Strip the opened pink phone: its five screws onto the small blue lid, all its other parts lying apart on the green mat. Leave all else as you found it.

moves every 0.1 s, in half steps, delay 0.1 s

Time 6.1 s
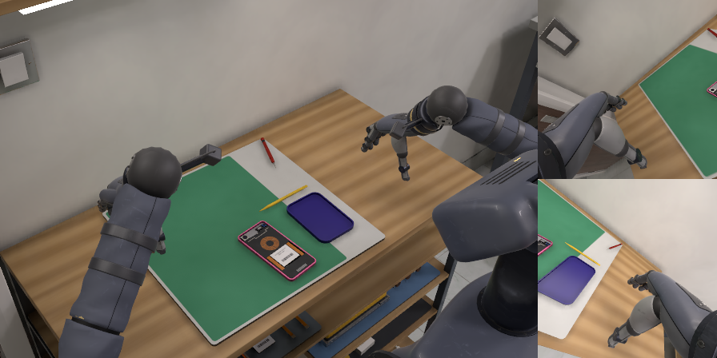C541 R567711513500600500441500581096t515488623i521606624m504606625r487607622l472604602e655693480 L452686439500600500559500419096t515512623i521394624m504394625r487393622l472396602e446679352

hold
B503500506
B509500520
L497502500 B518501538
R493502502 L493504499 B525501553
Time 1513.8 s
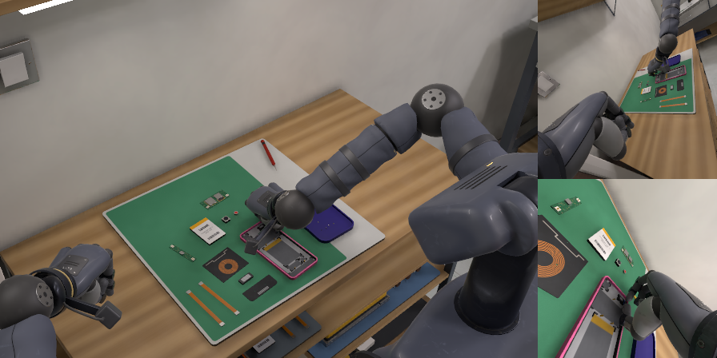C541 R506742496519592535431487572000t518536606i519558607m506543574r490540566l479539559e579660486 L441695411508596528476529407000t521456580i517452625m506456574r490460566l478461560e453679304

hold
Rt500505500i500496500
R500502500
Ri501496500
Rt500499500i500499500
Rt500501498i500498499m500500498r500500498l500500499
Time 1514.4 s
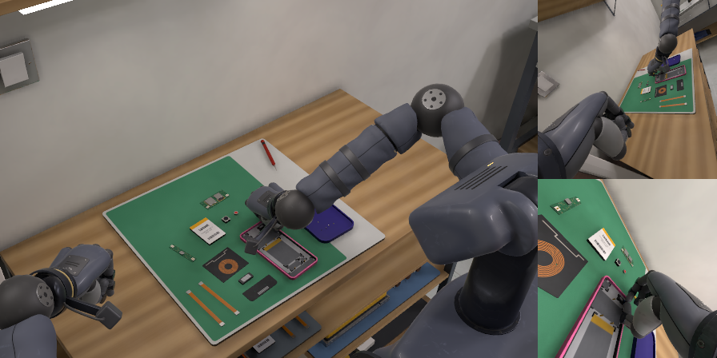C541 R506742496519592535431487572000t518539607i519555608m506543574r490540566l479539559e579660486 L442695411508596528476529407000t521456580i517452625m506456574r490460566l478461560e453679304

Rm500500497r500500497l501500498
Rt500503498m500500497l501500497
Rm500500497r500500497
Rm500500497l500501498
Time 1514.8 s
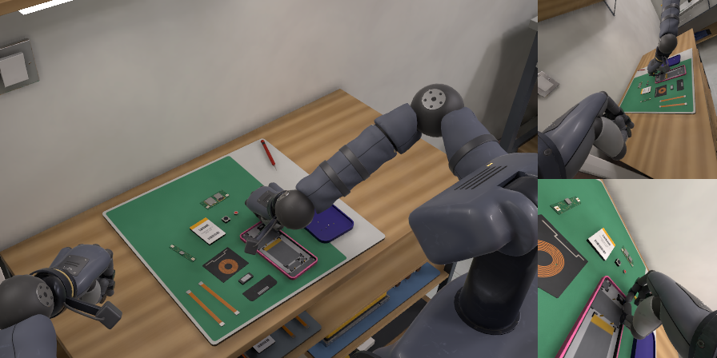C541 R506742496519592535432487572000t517539606i519555607m507544572r490540564l479539557e579660486 L441695411508596528476529407000t521456580i517452625m506456574r490460566l478461560e453679304

Rt500501500r500501498
Rl500501499
Rm500500499
hold
hold
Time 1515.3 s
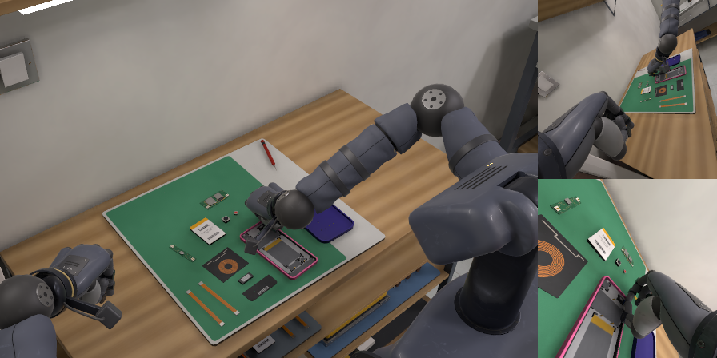C541 R506742496519592535432487572000t517541605i519554607m507544568r490541561l479540555e579660486 L441695411508596528476529407000t521456580i517452625m506456574r490460566l478461560e453679304

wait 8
R500498500
R500496500
R500494500
R500492500t500501500i500499500
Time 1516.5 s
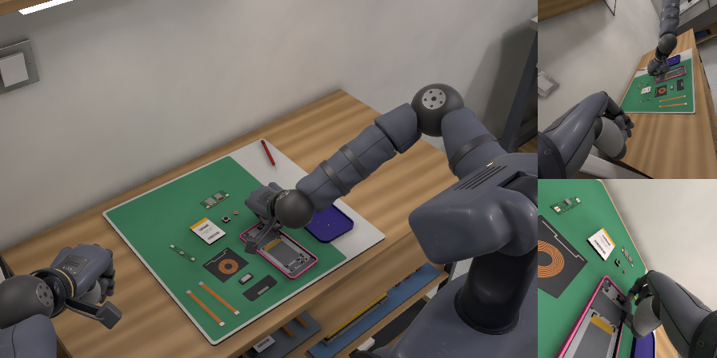C541 R506742496520592535431487572000t517540605i519554607m507544568r490541561l479540555e579660486 L441695411508596528476529407000t521456580i517452625m506456574r490460566l478461560e453679304

R500490500
R500492500
Ri500498499
R500498500
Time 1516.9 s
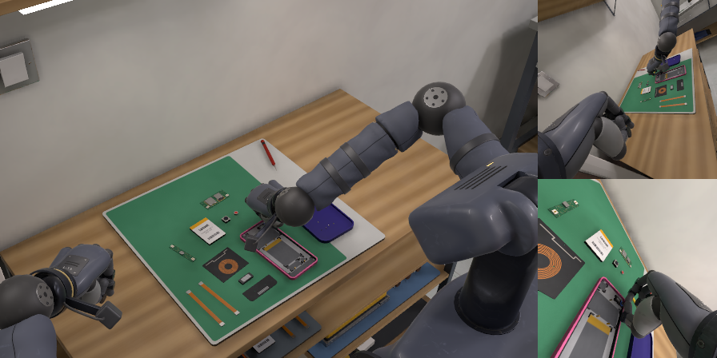C541 R506740496520592535431487572000t517541605i519553607m507544568r490541561l479540555e580659486 L441695411508596528476529407000t521456580i517452625m506456574r490460566l478461560e453679304

R500500500
R500498500495498506500i500500499m500500501
R500496500489496517500t500497500i500502500m500500502r500500502l500500502
R503494500484496523500t500495501i499505501r499500503l500499504
R503494500482496524500t500495501m500500502
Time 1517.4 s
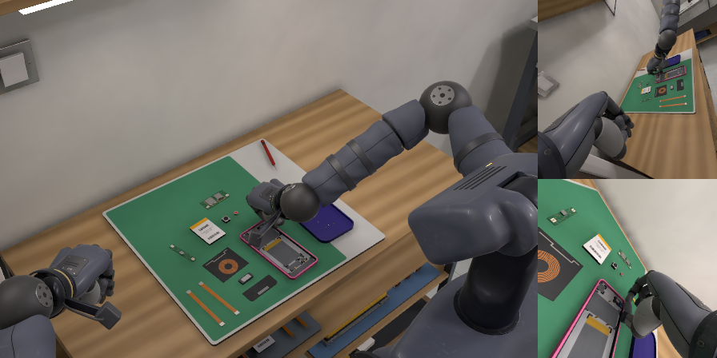C541 R505740496512595530431485571000t517540606i519555607m507543569r490541562l479540556e583659488 L441695411508596528476529407000t521456580i517452625m506456574r490460566l478461560e453679304

R500494500482496524500m500500502r500500502
R500494500482496524500m500500502r500500502e548512517
R500494500484496526500m499500502
R500494500485494524500m499500502r500499501
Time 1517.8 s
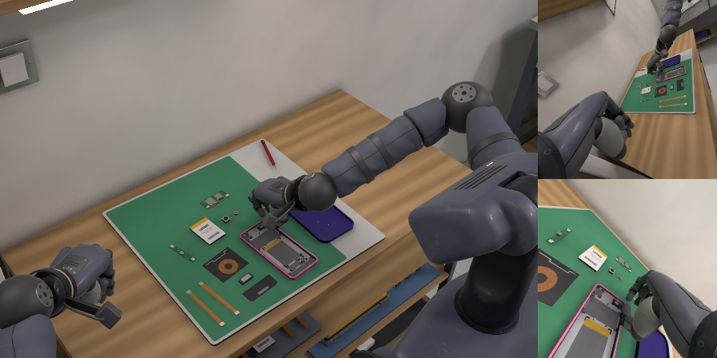C541 R505739496493598518432482571000t517536606i518558608m507543572r490541565l478539559e594662492 L441695411508596528476529407000t521456580i517452625m506456574r490460566l478461560e453679304

R502498501489496517500m500500502
hold
hold
R498498499
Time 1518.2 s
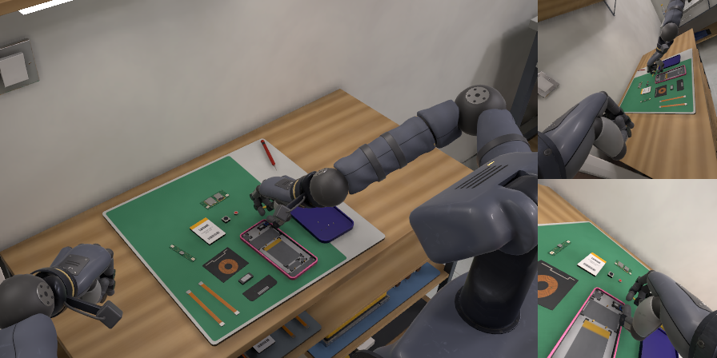C541 R504738495483598511432480571001t517535606i518559608m507543574r490540566l478539559e601665494 L442695411508596528476529407000t521456580i517452625m506456574r490460566l478461560e453679304

hold
hold
R500502500510504490500
R500502497520506483500e452480486
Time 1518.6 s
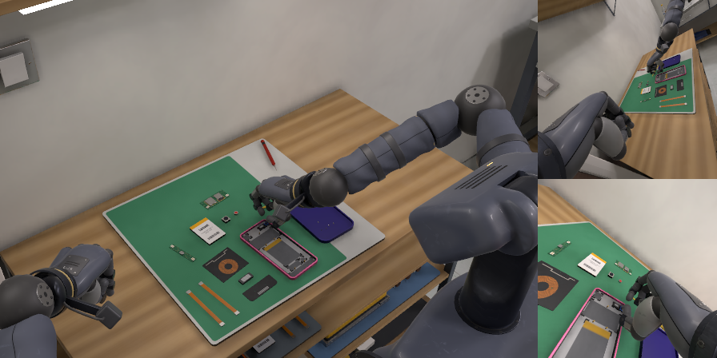C541 R504738496484598512433480571001t517535607i518559608m507543574r490540566l478539559e601665494 L442695411508596528476529407000t521456580i517452625m506456574r490460566l478461560e453679304

R498502496525508479500
R498502499526508478500
R500504500526508478500
R500504500526508478500
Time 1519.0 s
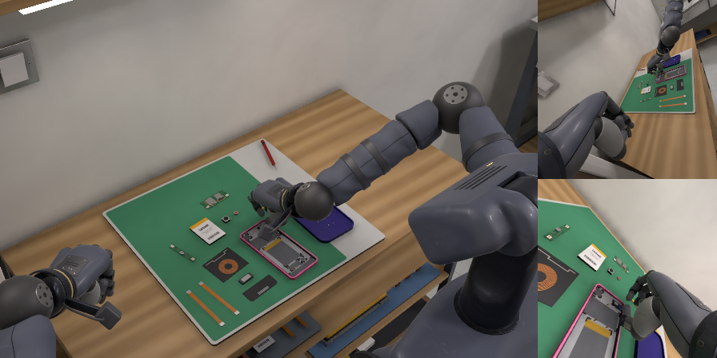C541 R505738496500595531433477571001t517535607i518559608m507543574r490540566l478539559e590661491 L441695411508596528476529407000t521456580i517452625m506456574r490460566l478461560e453679304

R500504497526508478500
R498504499526508478500
R500504500525508479500e451522480
R500504500524508481500e462532487
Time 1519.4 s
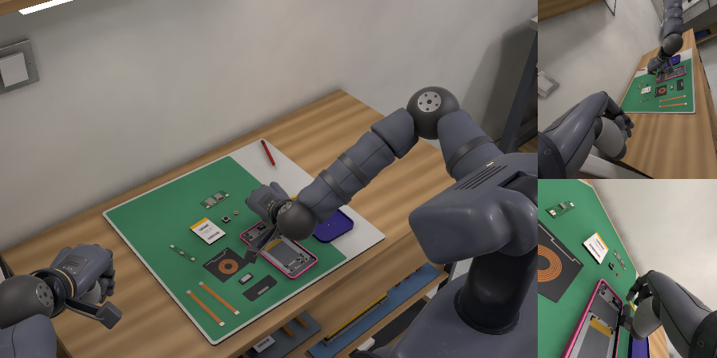C541 R505739496518586548433474570001t517535607i518559608m507543574r490540566l478539559e577661486 L441695411508596528476529407000t521456580i517452625m506456574r490460566l478461560e453679304

R500508500514504486500e478532495
R500510500e493528502
R503510500e506524508
R503510500e503524505
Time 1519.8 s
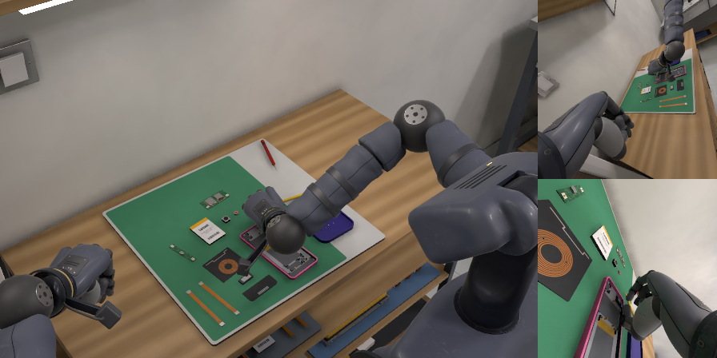C541 R505740497526579555433474570001t517535607i518559608m507543574r490540566l478539559e572667485 L441695411508596528476529407000t521456580i517452625m506456574r490460566l478461560e453679304

R500508500e502520504
R500504500e506514505
R500504500e503512503
hold
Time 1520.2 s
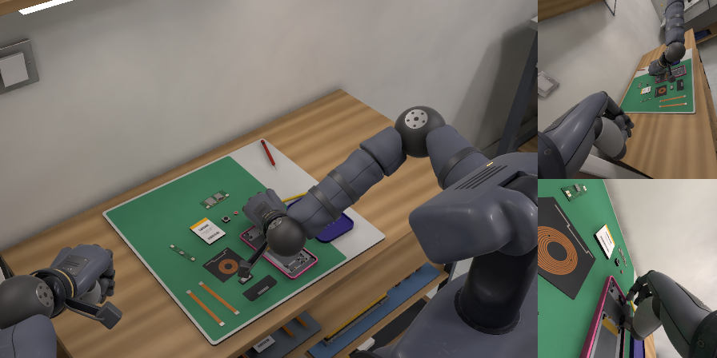C541 R506742496526579555433474570000t517536606i518559608m507543574r490540566l478539559e573671486 L441695411508596528476529407000t521456580i517452625m506456574r490460566l478461560e453679304

R502504501
hold
Rt501499501
hold
Rt501498501
hold
Rt501502501i501495500
Rt501503501
Ri501494500
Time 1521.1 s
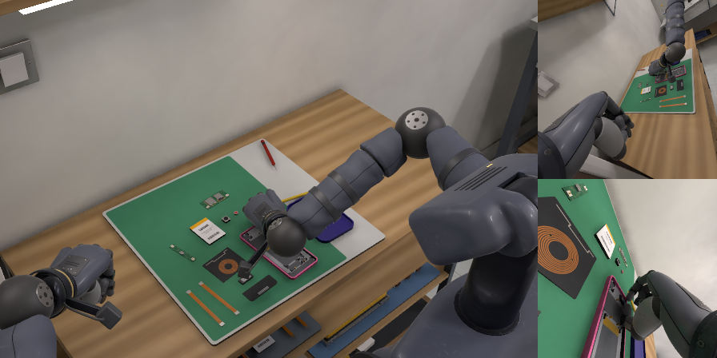C541 R506742496526580555433474570000t517536606i518558608m507543574r490540566l478539559e574672486 L442695411508596528476529407000t521456580i517452625m506456574r490460566l478461560e453679304

Rt500499500i500499499
Rt500500499i500497498m500500498r500500498l500500499
R500504503m500500497r500500497l500500497
Rt501502499i501497498m500500497r500500497
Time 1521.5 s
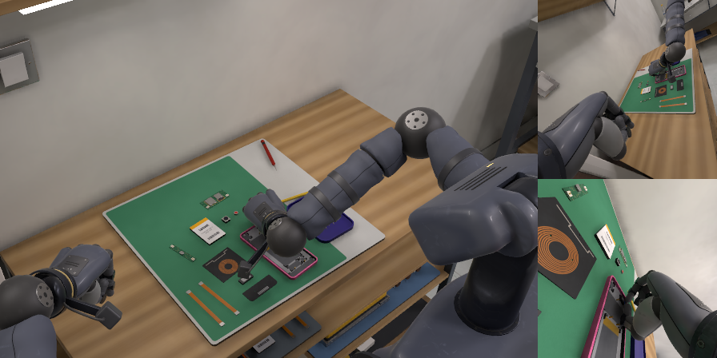C541 R506742496526580555433474570000t517537606i519555608m507543573r490540565l478539559e574672486 L441695411508596528476529407000t521456580i517452625m506456574r490460566l478461560e453679304

Rt501502500m500500497r500500497l501501498
Rm500500497r500501498l501501498
Ri500497499
Rr500501499
hold
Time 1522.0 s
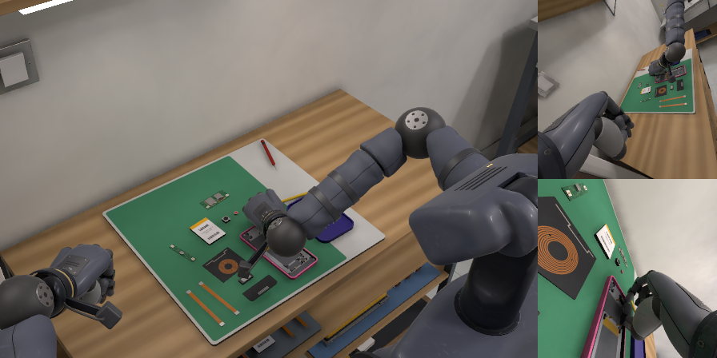C541 R506742496526580555433474570000t517537605i519555608m507543569r490541561l479540555e574672486 L442695411508596528476529407000t521456580i517452625m506456574r490460566l478461560e453679304

hold
hold
R502500501
R502498501
R500496500
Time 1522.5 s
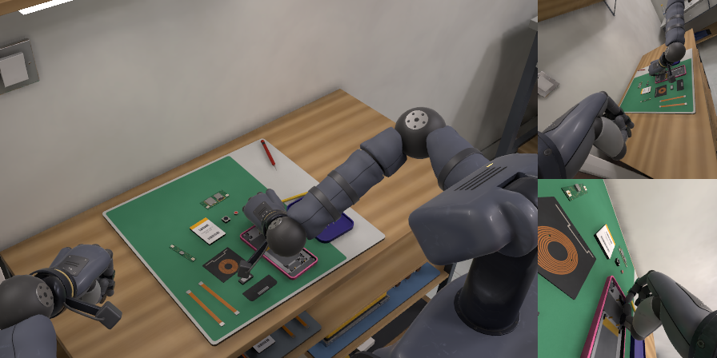C541 R506742497526580555433474570000t518537606i519554608m507543568r490541561l479540555e574672486 L441695411508596528476529407000t521456580i517452625m506456574r490460566l478461560e453679304

R500492500
R500490500t500502499
R500488500i500499499
R500488500
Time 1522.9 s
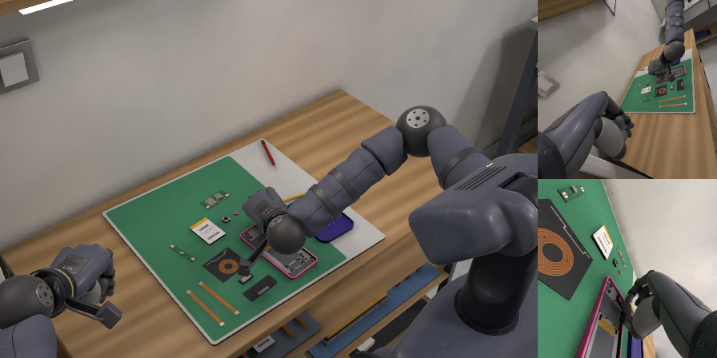C541 R506740497526580555433474570000t518538605i519552607m507543568r490541561l479540555e574671486 L441695411508596528476529407000t521456580i517452625m506456574r490460566l478461560e453679304

R500492500t500501500
Ri500499500
hold
R500500500500498500500
R500500500498492496500t500500501i500501500m500500502r500500501l500499501
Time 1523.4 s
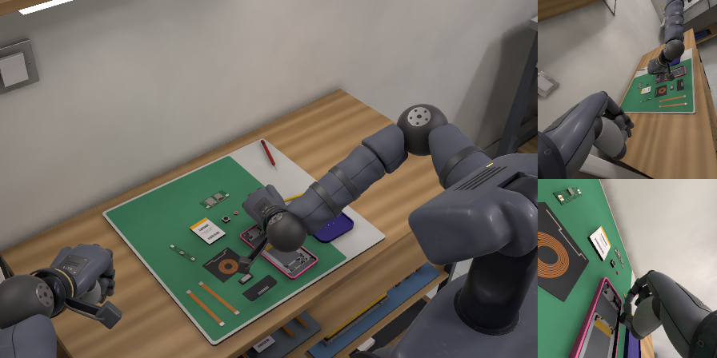C541 R505739496526580555433474569000t518539605i519552607m507543568r490541561l479540555e574670486 L441695411508596528476529407000t521456580i517452625m506456574r490460566l478461560e453679304

R502500501497488495500t500499500i500504500r500499503l500499503
R502500501498486493500t500498501i500505501r500498503l500499504
R502500501498486493500i499504500m500500502r500499503
Rm499500504r500500502
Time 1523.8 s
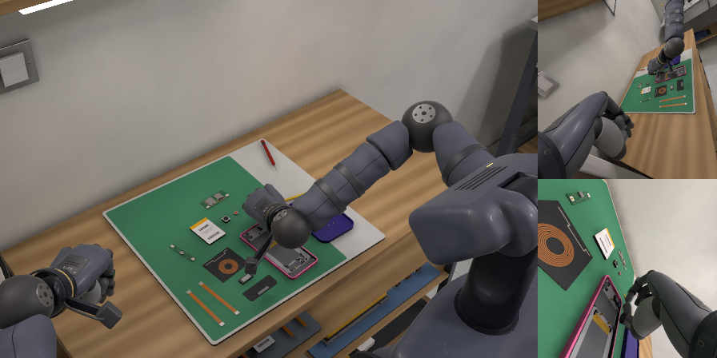C541 R505739497524579556426478563000t518538606i519556608m507543570r490539564l479539558e576669487 L442695411508596528476529407000t521456580i517452625m506456574r490460566l478461560e453679304

Rl500500501
Rr500501501
hold
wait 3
R500504500
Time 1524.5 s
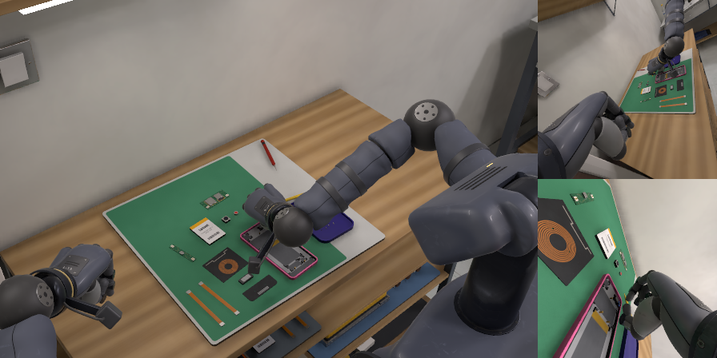C541 R506739497524579556425479562000t518537607i518558608m506543574r490540566l478539560e578669488 L441695411508596528476529407000t521456580i517452625m506456574r490460566l478461560e453679304

R502510501i500499500
R502512501
R502510501
R500508500
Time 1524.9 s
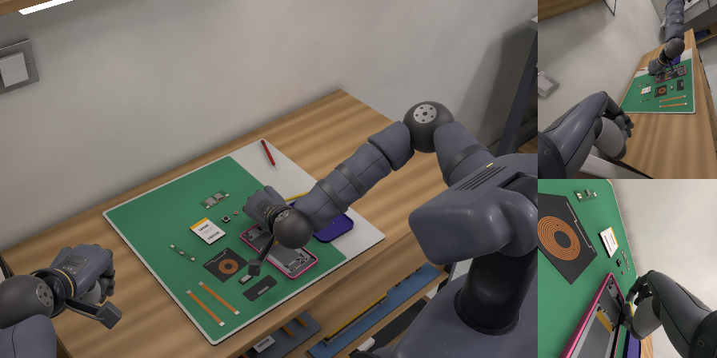C541 R506741497524579556425479562000t518537607i518557608m506543574r490540566l478539560e577670488 L441695411508596528476529407000t521456580i517452625m506456574r490460566l478461560e453679304

hold
R500504500
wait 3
Rt501500500
hold
hold
R502500501498508499500
